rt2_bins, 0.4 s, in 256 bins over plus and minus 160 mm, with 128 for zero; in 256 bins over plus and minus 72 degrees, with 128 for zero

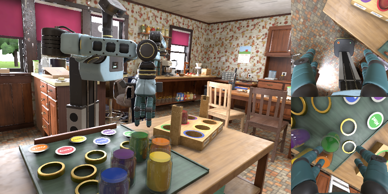R 430 -462 147, 2 1 -100, -11 99 1, 78, tips 19 -47 131, 19 47 131, -19 48 132, -19 -47 131. L 320 102 258, 0 0 -100, 0 -100 0, 112, tips 19 66 131, 19 -66 131, -19 -66 131, -19 66 131. Base. Camera 587 -1066 340, -25 95 -19, 96 27 5

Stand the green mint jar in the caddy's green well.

0 124 115 122 128 129 128 77 128 128 128 128 128 128 128 128 128 128 128 128 128 128 128 128 128 128 0 128 128 128 128 128 128 128 128 128 128 128 128 128 128 128
